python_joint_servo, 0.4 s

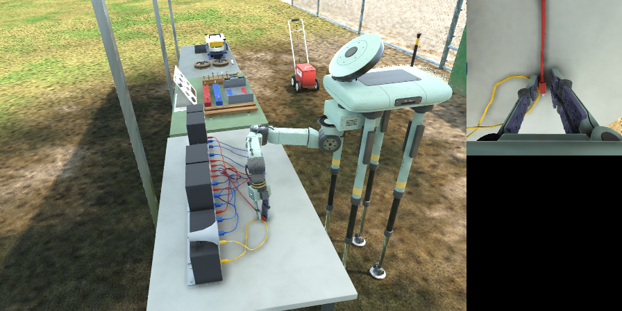R joints 15 95 -81 98 101 -91 -28, 644 320 841, -5 13 -99, -93 -37 0, 23. Torso joints 571. Base. Camera 831 1345 1808, -7 -85 -53, -99 12 -7
arm.servo_j([0.270, 1.665, -1.414, 1.706, 1.757, -1.587, -0.496])
arm.gripper.move(0.023)
torso.move(0.571)
base.move(0.000, 0.000, 0.000)

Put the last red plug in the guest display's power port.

arm.servo_j([0.274, 1.660, -1.414, 1.708, 1.757, -1.582, -0.498])
arm.gripper.move(0.000)
